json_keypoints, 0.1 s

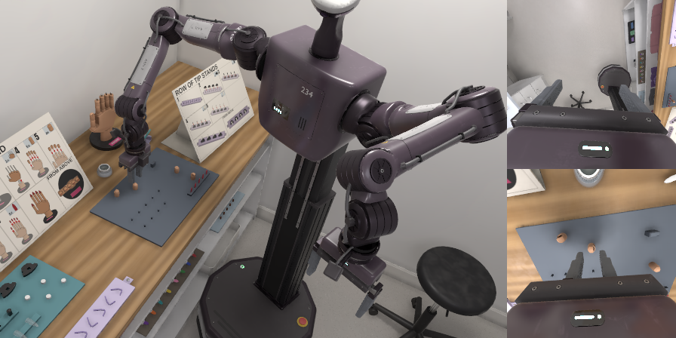R 345 -420 909, 0 0 -100, -96 -29 0, 30. L 473 411 1325, 0 0 -100, 0 -100 0, 110. Base. Camera 1032 569 2064, -60 -44 -66, -69 71 15
{"right": {"points": [344.2, -420.1, 1029.2, 368.8, -413.0, 909.3, 320.7, -427.5, 909.1]}, "left": {"points": [472.7, 411.4, 1444.5, 472.5, 346.3, 1324.6, 472.5, 476.3, 1324.5]}, "base": [0.0, 0.0, 0.000]}

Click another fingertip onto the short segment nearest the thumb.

{"right": {"points": [344.6, -419.5, 1026.5, 369.1, -412.5, 906.6, 321.1, -427.0, 906.4]}, "left": {"points": [472.4, 411.5, 1444.6, 472.5, 346.3, 1324.7, 472.4, 476.3, 1324.5]}}
